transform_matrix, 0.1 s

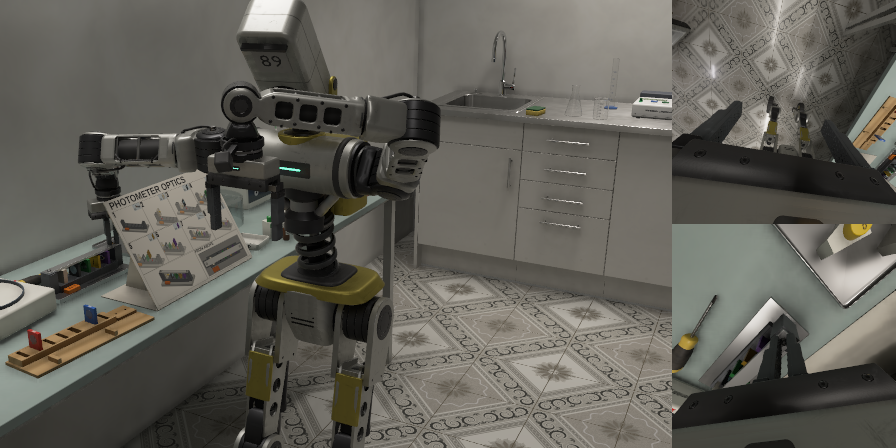R -79 -687 891, 0 0 -100, -82 57 0, 9. L 449 126 1216, 0 0 -100, 0 -100 0, 110. Base. Camera 1479 832 1639, -84 -44 -32, -46 89 0
right matrix: -0.566 -0.824 0.000 -0.079 -0.824 0.566 0.000 -0.687 0.000 0.000 -1.000 0.891; gripper: 0.009
left matrix: 1.000 0.001 0.001 0.449 0.001 -1.000 0.000 0.126 0.001 0.000 -1.000 1.216; gripper: 0.110
base: 0.000 0.000 0.000

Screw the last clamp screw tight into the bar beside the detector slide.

right matrix: -0.374 -0.927 0.000 -0.079 -0.927 0.374 0.000 -0.687 0.000 0.000 -1.000 0.891; gripper: 0.019
